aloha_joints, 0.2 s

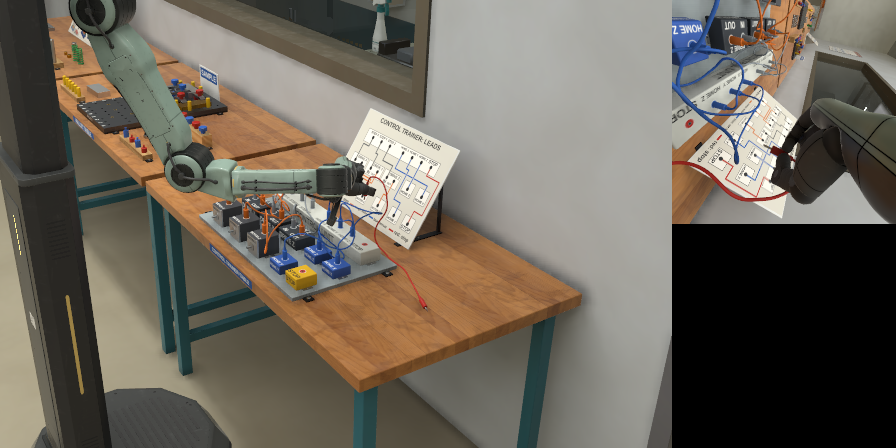R joints 44 20 76 71 -87 -155, 649 -228 218, 90 3 -42, -2 100 4, 0, tips 24 46 129, 24 70 131, 8 54 75, -13 52 67. Torso joints 735. Base. Camera -489 -1837 1078, 49 75 -44, 84 -54 1
[0.768, 0.347, 1.328, 1.245, -1.526, -2.707, 0.00, 0.024, 0.046, 0.129, 0.024, 0.070, 0.131, 0.008, 0.054, 0.075, -0.013, 0.052, 0.067, 0.735, 0.000, 0.000, 0.000]

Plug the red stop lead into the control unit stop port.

[0.765, 0.359, 1.260, 1.237, -1.534, -2.804, 0.00, 0.026, 0.059, 0.121, 0.026, 0.059, 0.126, 0.008, 0.054, 0.075, -0.013, 0.052, 0.067, 0.735, 0.000, 0.000, 0.000]
